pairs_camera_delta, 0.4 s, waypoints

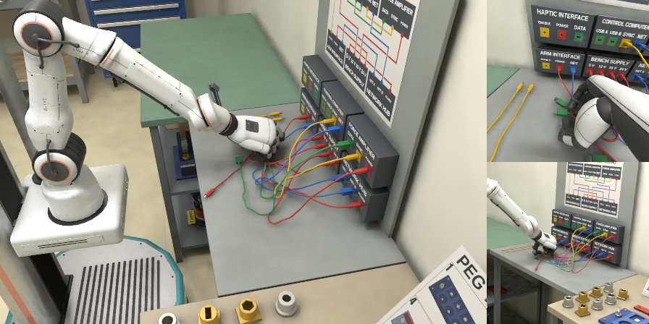R 58 -52 1312, 12 40 91, 99 -4 -11, 8, tips 24 46 154, 25 89 156, 9 62 106, -14 58 94, -30 56 85. Base. Camera 775, -3 -78 -62

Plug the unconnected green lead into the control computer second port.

position x=-2 y=-2 z=-1 rotation rx=+0.1 ry=-0.2 rz=+0.4 grip=-1 index index_x=+0 index_y=-2 index_z=-1 middle middle_x=+0 middle_y=-1 middle_z=-1 ring ring_x=+0 ring_y=+0 ring_z=+0 little little_x=+0 little_y=+0 little_z=+0 | base forward=+0 left=+0 turn_left=+0.0
